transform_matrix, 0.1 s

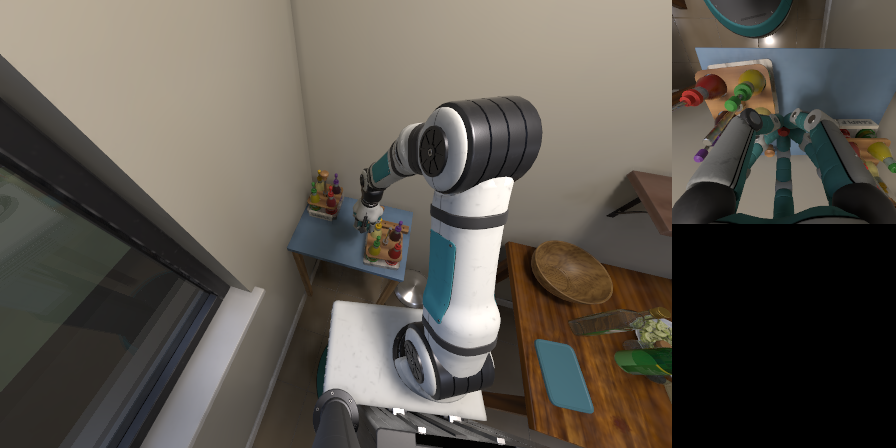R 501 133 209, 0 1 -100, 90 43 0, 9, tips 0 -12 146, 11 -4 145, 7 10 146, -8 10 146, -12 -4 146. Base. Camera 13 195 945, 55 6 -83, 10 -99 0
matrix: -0.432 0.902 -0.001 0.501 0.902 0.432 0.009 0.133 0.009 0.003 -1.000 0.209; gripper: 0.009; thumb: 0.000 -0.012 0.146; index: 0.011 -0.004 0.145; middle: 0.007 0.010 0.146; ring: -0.008 0.010 0.146; little: -0.012 -0.004 0.146
base: 0.000 0.000 0.000

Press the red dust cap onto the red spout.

matrix: -0.456 0.890 -0.001 0.487 0.890 0.456 0.004 0.089 0.005 0.001 -1.000 0.227; gripper: 0.000; thumb: 0.000 -0.001 0.139; index: -0.004 0.002 0.135; middle: -0.003 -0.005 0.135; ring: 0.003 -0.005 0.135; little: 0.005 0.001 0.135
